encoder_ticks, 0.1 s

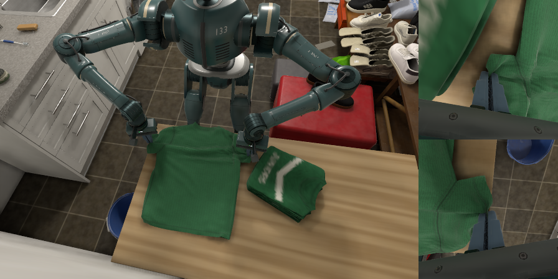R joints 105 48 -125 115 -90 64 46, 405 -215 852, 1 1 -100, 30 -95 -1, 2. L joints 86 53 -102 115 -99 78 60, 402 214 850, 1 0 -100, -6 -100 0, 3. Torso joints 366. Base. Camera 837 200 1738, -46 -16 -87, -19 98 -8
3246,2599,628,3353,1021,2778,2566,2,3032,2654,889,3359,926,2930,2726,3,366,0,0,2048

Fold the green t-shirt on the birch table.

3246,2599,628,3353,1020,2778,2566,0,3032,2672,886,3369,923,2927,2680,3,366,0,0,2048
